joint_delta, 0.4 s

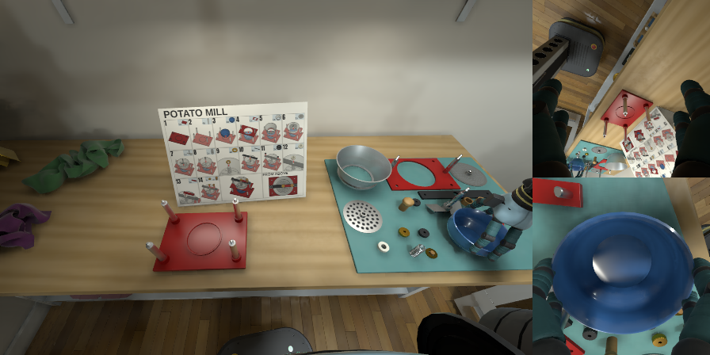R joints 105 109 -114 90 -95 80 21, 287 -619 903, 0 0 -100, -78 62 0, 112, tips 19 -69 129, 19 72 127, -19 72 127, -19 -70 128. L joints 93 116 -60 113 -63 115 28, 247 472 1162, 9 -22 -97, 93 36 0, 112, tips 19 66 131, 19 -66 131, -19 -66 131, -19 66 131. Torso joints 717. Base. Camera 127 -12 1414, 65 -11 -76, -16 -99 0

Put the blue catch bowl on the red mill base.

R502514599537498604500496t500535505i500445506m500446505r500552505 L500501499499500500498500 B500500500
